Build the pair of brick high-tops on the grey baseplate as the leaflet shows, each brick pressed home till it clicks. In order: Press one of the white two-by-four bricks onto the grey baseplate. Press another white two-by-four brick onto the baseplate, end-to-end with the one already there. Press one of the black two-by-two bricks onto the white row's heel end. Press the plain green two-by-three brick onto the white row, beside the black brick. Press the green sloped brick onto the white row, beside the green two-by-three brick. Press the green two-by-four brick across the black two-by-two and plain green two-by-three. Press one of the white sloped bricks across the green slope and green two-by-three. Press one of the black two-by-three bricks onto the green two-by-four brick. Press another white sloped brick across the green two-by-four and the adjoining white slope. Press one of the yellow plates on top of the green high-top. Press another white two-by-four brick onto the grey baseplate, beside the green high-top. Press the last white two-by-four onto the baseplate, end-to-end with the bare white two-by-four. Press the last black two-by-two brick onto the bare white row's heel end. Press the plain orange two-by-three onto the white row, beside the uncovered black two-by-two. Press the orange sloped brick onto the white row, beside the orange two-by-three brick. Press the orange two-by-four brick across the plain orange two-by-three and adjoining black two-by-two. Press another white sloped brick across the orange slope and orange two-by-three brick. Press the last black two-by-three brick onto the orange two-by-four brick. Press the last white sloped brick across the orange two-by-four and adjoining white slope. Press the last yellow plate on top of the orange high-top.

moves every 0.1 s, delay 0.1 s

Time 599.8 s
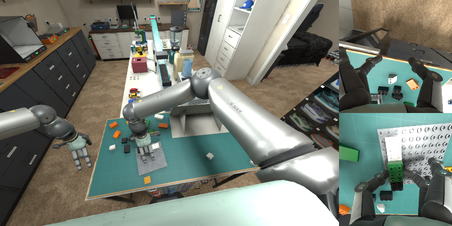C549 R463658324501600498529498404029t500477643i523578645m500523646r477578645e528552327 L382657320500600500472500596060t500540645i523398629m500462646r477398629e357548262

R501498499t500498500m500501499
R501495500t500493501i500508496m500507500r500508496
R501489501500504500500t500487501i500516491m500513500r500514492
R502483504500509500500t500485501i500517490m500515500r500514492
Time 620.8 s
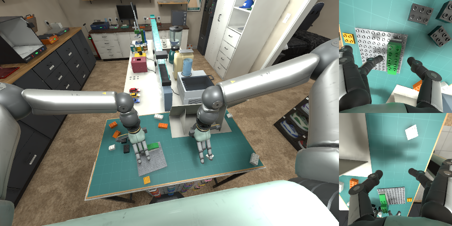C549 R533638320500600500527500404059t500461645i523601631m500538646r477602629e597529316 L457650322503600491467509594056t500537645i523406636m500464646r477406636e393548304

L487489530501465501500r500496496e499488499
L487496533502463501500e501500500
L487502532501462501500i500499499r500499499e500507501
L488503532501462501500r500496496e503508503
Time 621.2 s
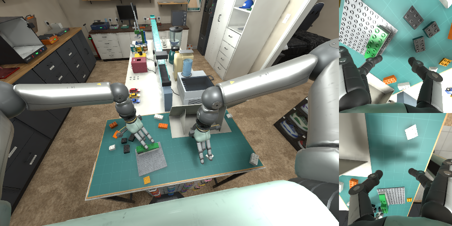C549 R533639320500600500527500404059t500461645i523601631m500538646r477602629e597530317 L452646337505600496421506561059t500539644i523399631m500462646r477401632e392545303

L488506531501462501500r500496496e506511504
L487506532501462501500r500496496e508511505
L488507532501462502500r500498498e513511508
L488507532501462502500e515512509
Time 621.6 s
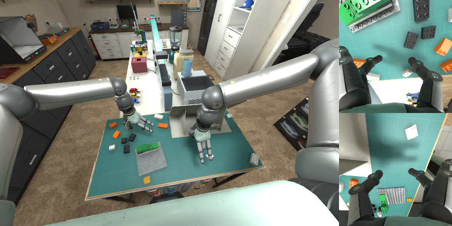C549 R533638320500600500527500404059t500461645i523601631m500538646r477602629e597530317 L447649352504600499400504506059t500539644i523399631m500462646r477401632e394549305

L488510531500462501500e517513508
L488510531500463501500
L488510531500463502500e527511512
L489510528500466501500e529507513
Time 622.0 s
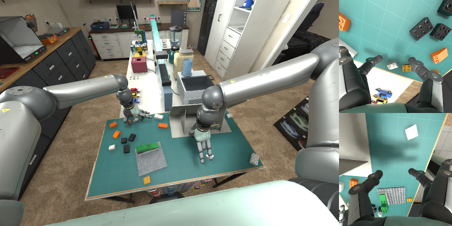C549 R533638320500600500527500404059t500461645i523601631m500538646r477602629e597529316 L442653367502600500413502450059t500539644i523399631m500462646r477401632e401554308

L491508523500472501500
L493506517500479501500r500497498
L496503509500488500500
L498501503501495500500r500496496
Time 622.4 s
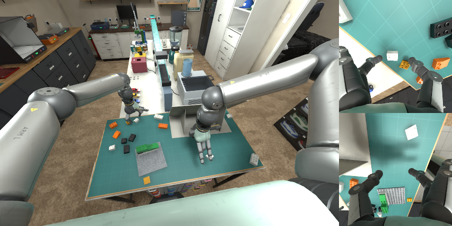C549 R533639320500600500527500404059t500461645i523601631m500538646r477602629e597530316 L438657376500600500439500421059t500539644i523399631m500462646r477400632e412558312

L499500500
Lr500498498
L500499498500500500500
hold
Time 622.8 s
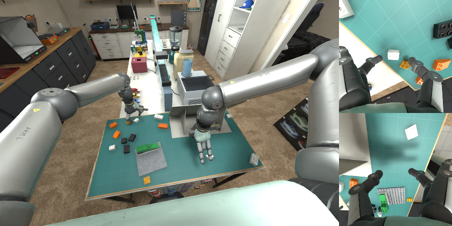C549 R533638320500600500527500404059t500461645i523601631m500538646r477602629e597530317 L438657377500600500441500419059t500539644i523399631m500462646r477398629e413559312

hold
L499504501t500497500m500503500
L498509504500499500500t500495500m500505500
L498513503
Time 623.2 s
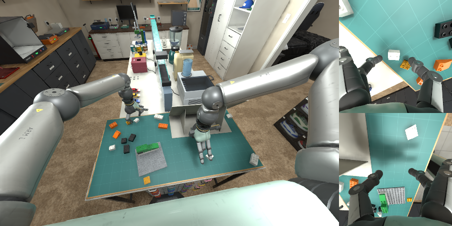C549 R533638320500600500527500404059t500461645i523601631m500538646r477602629e597530317 L438659378500600500441500419058t500539644i523399631m500463646r477397629e414559313

L498515502t500495500m500505500
L499513500t500496500m500504500
L500507499t500496500m500504500
Lt500496500m500504500
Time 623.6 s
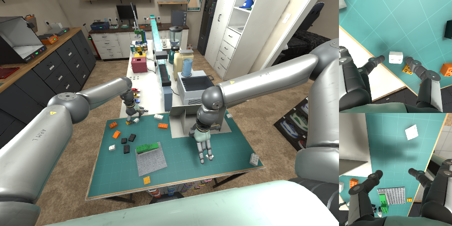C549 R533639320500600500527500404059t500461645i523601631m500538646r477602629e597530316 L438665380500600500442500419048t500534645i523399631m500468646r477397629e419563313

L499500497t500496500m500504500
Lt500496500m500504500
Lt500496500m500504500
Lt500496500m500504500
